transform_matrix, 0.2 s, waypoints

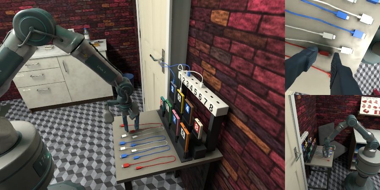R 588 41 769, -3 0 -100, -100 -2 3, 35. Base. Camera 559 -602 1360, 15 84 -52, 97 -22 -6
matrix: 0.019 -0.999 -0.031 0.588 -1.000 -0.019 -0.003 0.041 0.002 0.031 -1.000 0.769; gripper: 0.035
base: 0.000 0.000 0.000

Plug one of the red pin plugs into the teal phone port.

matrix: 0.014 -0.999 -0.030 0.588 -1.000 -0.014 -0.002 0.040 0.002 0.030 -1.000 0.753
